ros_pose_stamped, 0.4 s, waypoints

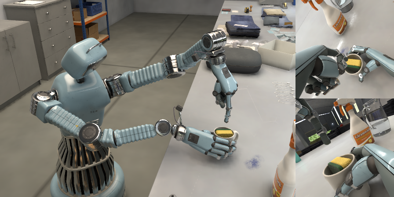R 711 411 57, -16 91 -39, 98 19 5, 83, tips 15 37 128, 25 136 128, 6 136 127, -11 137 122, -28 135 106. L 653 406 195, -48 -13 -87, -84 -22 50, 0, tips 34 -119 86, 32 -167 127, 6 -63 69, -9 -58 63, -21 -57 57. Camera 1383 -275 735, -78 41 -47, 47 88 -2
right_pose: {position: {x: 0.7107, y: 0.4112, z: 0.0573}, orientation: {x: -0.518, y: -0.654, z: -0.366, w: 0.411}}
right_gripper: {position: 0.0825}
right_thumb: {thumb_x: 0.0154, thumb_y: 0.0372, thumb_z: 0.1276}
right_index: {index_x: 0.0249, index_y: 0.1360, index_z: 0.1276}
right_middle: {middle_x: 0.0064, middle_y: 0.1363, middle_z: 0.1275}
right_ring: {ring_x: -0.0113, ring_y: 0.1367, ring_z: 0.1225}
right_little: {little_x: -0.0276, little_y: 0.1351, little_z: 0.1057}
left_pose: {position: {x: 0.6528, y: 0.4064, z: 0.1952}, orientation: {x: 0.766, y: -0.589, z: -0.158, w: 0.204}}
left_gripper: {position: 0.0000}
left_thumb: {thumb_x: 0.0344, thumb_y: -0.1193, thumb_z: 0.0857}
left_index: {index_x: 0.0321, index_y: -0.1669, index_z: 0.1270}
left_middle: {middle_x: 0.0062, middle_y: -0.0629, middle_z: 0.0690}
left_ring: {ring_x: -0.0091, ring_y: -0.0580, ring_z: 0.0628}
left_little: {little_x: -0.0211, little_y: -0.0572, little_z: 0.0569}

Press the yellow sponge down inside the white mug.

right_pose: {position: {x: 0.7108, y: 0.4114, z: 0.0568}, orientation: {x: -0.519, y: -0.654, z: -0.366, w: 0.412}}
right_gripper: {position: 0.0976}
right_thumb: {thumb_x: 0.0154, thumb_y: 0.0275, thumb_z: 0.1269}
right_index: {index_x: 0.0249, index_y: 0.1461, index_z: 0.1277}
right_middle: {middle_x: 0.0065, middle_y: 0.1463, middle_z: 0.1275}
right_ring: {ring_x: -0.0113, ring_y: 0.1459, ring_z: 0.1225}
right_little: {little_x: -0.0277, little_y: 0.1471, little_z: 0.1057}
left_pose: {position: {x: 0.6530, y: 0.4063, z: 0.1950}, orientation: {x: 0.765, y: -0.590, z: -0.158, w: 0.204}}
left_thumb: {thumb_x: 0.0349, thumb_y: -0.1187, thumb_z: 0.0855}
left_index: {index_x: 0.0316, index_y: -0.1665, index_z: 0.1277}
left_middle: {middle_x: 0.0062, middle_y: -0.0629, middle_z: 0.0689}
left_ring: {ring_x: -0.0093, ring_y: -0.0581, ring_z: 0.0629}
left_little: {little_x: -0.0204, little_y: -0.0572, little_z: 0.0567}
